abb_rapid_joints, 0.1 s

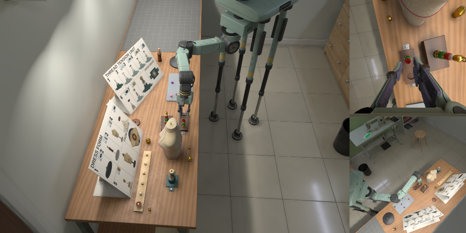R joints 16 103 -82 68 -84 94 19, 841 223 111, 14 9 -99, 57 -82 0, 27. Torso joints 568. Base. Camera 1595 1052 1360, -42 -51 -75, -76 66 -2
MoveAbsJ [15.8,102.6,-81.5,67.8,-84.4,93.6,18.5], vmax, fine, tool0;
g_MoveTo 26.9;
Set_torso [568.0];
Set_base [0.0,0.0,0.0];

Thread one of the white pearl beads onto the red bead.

MoveAbsJ [24.8,103.9,-78.6,82.2,-84.9,91.7,25.1], vmax, fine, tool0;
